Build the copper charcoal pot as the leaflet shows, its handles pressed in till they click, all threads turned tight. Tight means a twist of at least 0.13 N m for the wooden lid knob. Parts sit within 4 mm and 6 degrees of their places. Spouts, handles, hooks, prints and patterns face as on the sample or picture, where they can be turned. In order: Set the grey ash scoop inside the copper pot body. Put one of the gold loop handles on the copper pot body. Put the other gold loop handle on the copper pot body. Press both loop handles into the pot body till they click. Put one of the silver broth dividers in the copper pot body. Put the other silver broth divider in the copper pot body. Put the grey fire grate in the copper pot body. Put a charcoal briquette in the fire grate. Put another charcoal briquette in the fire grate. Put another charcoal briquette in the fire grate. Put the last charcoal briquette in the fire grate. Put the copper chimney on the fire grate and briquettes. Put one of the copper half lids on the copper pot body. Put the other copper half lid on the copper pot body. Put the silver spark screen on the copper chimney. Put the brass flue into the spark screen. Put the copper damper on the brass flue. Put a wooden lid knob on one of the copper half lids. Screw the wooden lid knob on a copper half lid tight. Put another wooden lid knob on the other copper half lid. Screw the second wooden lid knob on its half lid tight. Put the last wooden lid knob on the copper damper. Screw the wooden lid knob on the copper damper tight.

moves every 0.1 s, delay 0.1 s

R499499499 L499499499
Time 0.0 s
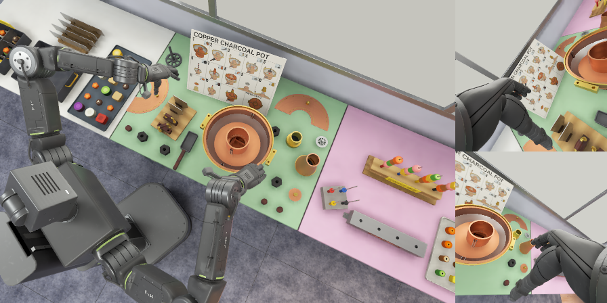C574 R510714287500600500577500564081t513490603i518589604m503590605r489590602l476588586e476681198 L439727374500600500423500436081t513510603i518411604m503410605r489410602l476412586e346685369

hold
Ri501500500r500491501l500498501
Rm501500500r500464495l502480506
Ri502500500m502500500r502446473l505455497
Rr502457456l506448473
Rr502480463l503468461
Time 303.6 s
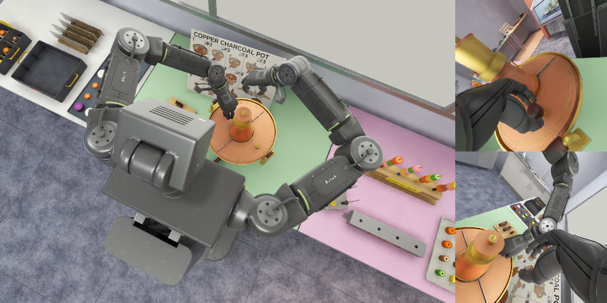C574 R518715363498600504406497535030t513518605i520561605m506560605r491534555l482533550e582676293 L494761362500600501434499575031t513483605i520440605m505439605r492467551l482466545e421674374

L500497498499466498500r500500502
hold
Lr500500502l500500501
L500499499500499500500
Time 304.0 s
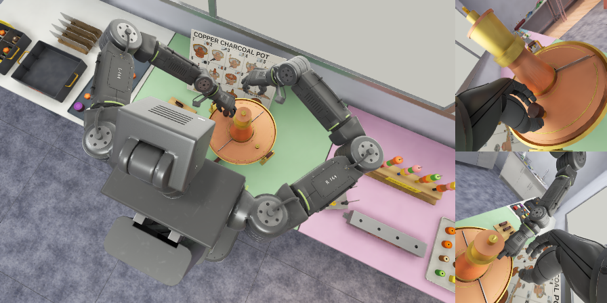C574 R518715362498600504406497535030t513518605i520561605m506560605r491534555l482533550e582676293 L494761362501600500407501537032t513483605i520439605m505439605r492467553l482467549e419666375

Ll500500501
Lr500499501
L499500498t500497500i500503500m501503500
Lt500495500i500505500m501505500
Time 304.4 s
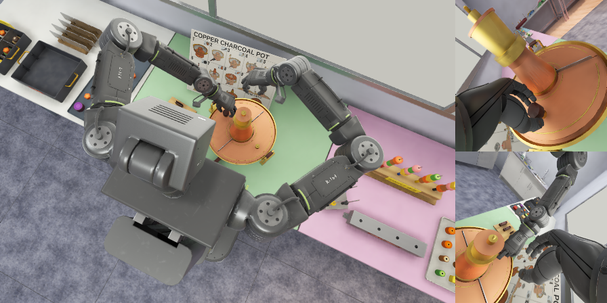C574 R518715363498600504406497535030t513518605i520561605m506560605r491534555l482533550e582676293 L494761362500600500407500536032t513483605i520439605m505439605r492466555l482467550e420666375

L499500499500501500500t499495500m500505500
Lt499495500i500505500m500506500
L499499499500502500500t500501500i500505500m500506500
L499500499t500501500i500505500m500501500
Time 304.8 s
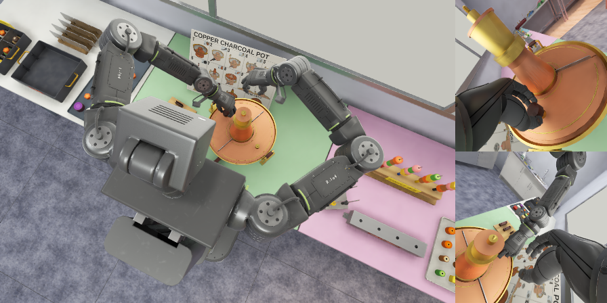C574 R518715363498600504406497535030t513518605i520561605m506560605r491534555l482533550e582676293 L494761362500600500407500537022t513479605i521445606m506444606r492466555l482467550e419667374

L499501499500505500500t500494499i499501500m500502499
L499501499501521500500t501487497i499501499m500503498r500500498l501500499
L499500499501540500500t501482495i499504498m500506497l501500498e497537496
L499500499500555500500t501485496i499505498r500500497
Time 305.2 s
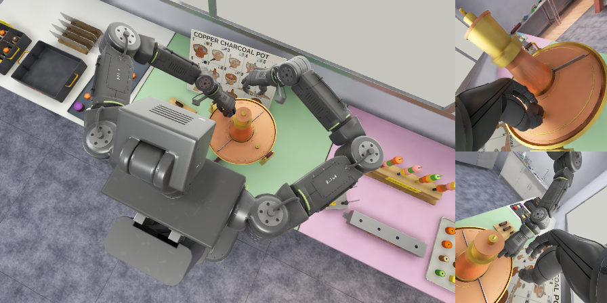C574 R518715362498600504406497535030t513518605i520561605m506560605r491534555l482533550e582676293 L494762362500600500412500548020t513478605i520445605m506445606r492466554l482467549e417670374

L499499499500561500500i499507498m499508497l501500498
L500499498499563500500r500500498l501500498e541518496
L500499498500563500500t499487496r500500498
L500499498500564500500r500500498l500500498e557503494
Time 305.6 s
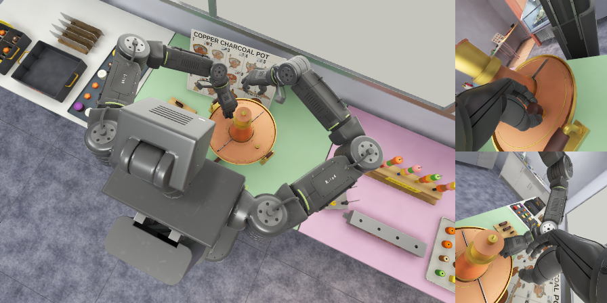C574 R518715363498600504406497535030t513518605i520561605m506560605r491534555l482533550e582676293 L493762363500600500470500595019t514477604i520446605m505445605r492466551l483467547e427681373

L500499498500561500500e557495492
L500498499500544500500r500500498l500500498
L500498499501524501500
hold
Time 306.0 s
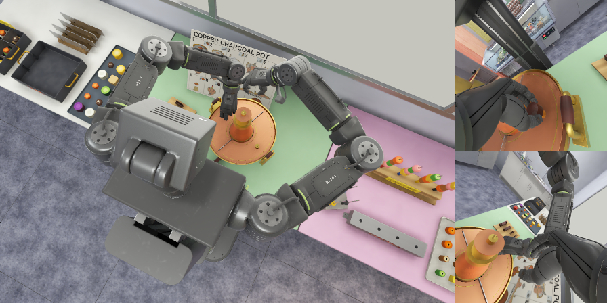C574 R518715363498600504406497535030t513518605i520561605m506560605r491534555l482533550e582676293 L494762362501600499522501598019t513477604i520446605m505445605r492466550l482467545e439680371

Lr500499498l500499499
hold
Lt498491498i499503500m501505499
Lt499495499i500502499m500503499
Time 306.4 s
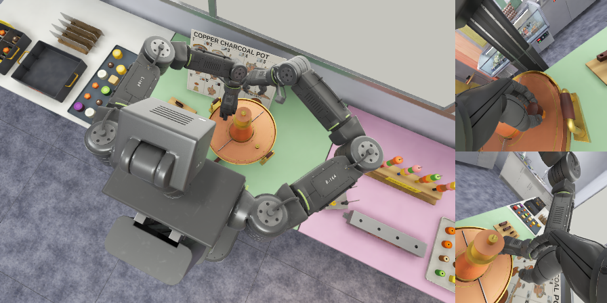C574 R518715363498600504406497535030t513518605i520561605m506560605r491534555l482533550e582676293 L494762362500600500526500597019t513477604i520446605m505445605r492465548l482466544e441679371

Lt501500500i500501500m500501500r500501501l500501501
L500498499500499500500t500501500i500499500m499499500
L500498498500498500500t500501500i500498500m500498500
L500498497500488499500t500502500i500498500
L500499497500471499500t500502500i500497500m500497500e478499505
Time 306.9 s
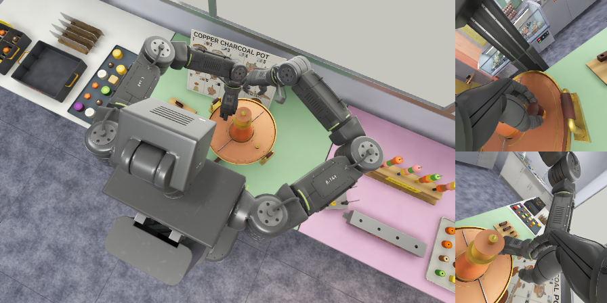C574 R518715362498600504406497535030t513518605i520561605m506560605r491534555l482533550e582676293 L494761362500600500525500597024t513480605i520444605m505443606r492466549l482467544e441679371

L499499498500454500500t500503500i500497500m500497500
L498499499500444500500e456497507
L498499500499440500500t500502499e454493506
L498499500499439499500t500500499i500499500m500498500r500500501l500500501
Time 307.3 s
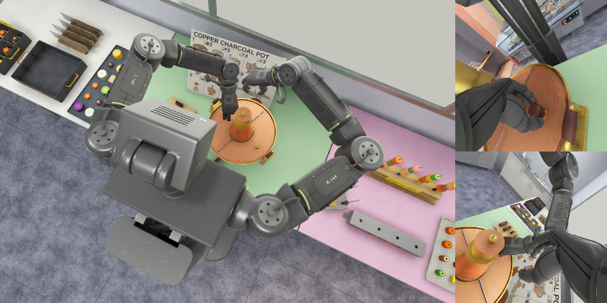C574 R518715362498600504406497535030t513518605i520561605m506560605r491534555l482533550e582676293 L494761362500600501484499599029t513482605i520441605m505440606r492466549l482467544e432678373

L499499499499449499500i500499500r500500502l500500503
L500499499499468499500t499499501i500499500r499499504l500501503
L500499498t499500501r500500503l501501502
Lr500501503l500500501
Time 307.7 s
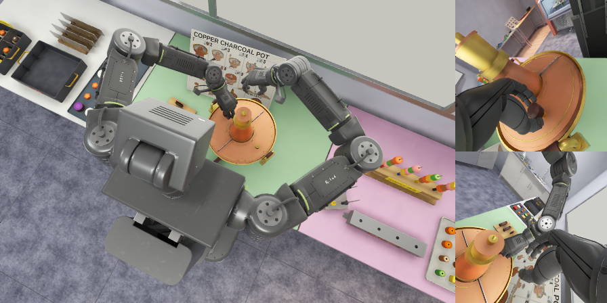C574 R518715363498600504406497535030t513518605i520561605m506560605r491534555l482533550e582676293 L494761362500600500432500573031t513483604i520440605m505439606r492466551l482467547e420675374

Li500499500m501500500r500500502l501500501
Lr500500502l500500501
Lt500496500i500503500m500504500r500499502l500500502
L499499500t500494500i500505500m500506500
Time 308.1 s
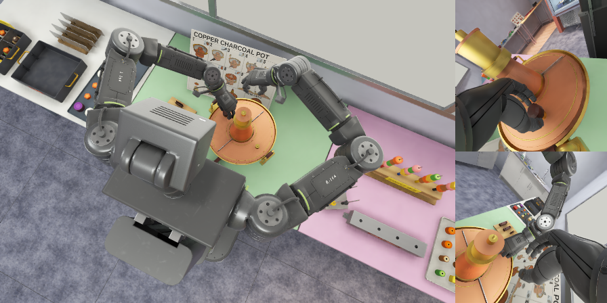C574 R518715363498600504406497535030t513518605i520561605m506560605r491534555l482533550e582676293 L494761362501600500430501571031t513483605i520439605m505439606r492467554l482468548e419675374

Lt500494500i500505500m500506500
L499499500501501500500t500499500i500505500m500506500
Li500505500m500501499
L499500500500502500500t500498499i500502500m500502499
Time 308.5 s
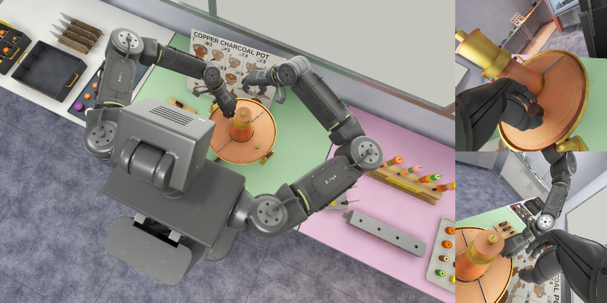C574 R518715363498600504406497535030t513518605i520561605m506560605r491534555l482533550e582676293 L494761362501600500430500571023t513480605i520444606m505444606r492466555l482468550e419675374

L499501500500505500500t501491498i499501499m500504498
L499501500500521500500t501486497i499503499m500506498r500500497l501499498e515507499
L499501499501540500500t501488497
L500500499501555500500i499505499m500506498e541512496
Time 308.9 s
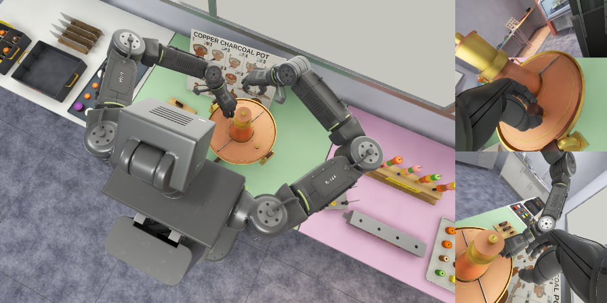C574 R518715363498600504406497535030t513518605i520561605m506560605r491534555l482533550e582676293 L493762363501600500445500583020t514477604i520445605m505444605r492466553l483467548e422677374

L501499499500558500500t499490497m500507497r500500498l500500498
L501499499500543501500t499489497i499506498m500508497r500500498e539505495
Lt499487496r500500498l500500498
Lr499500498l500500498
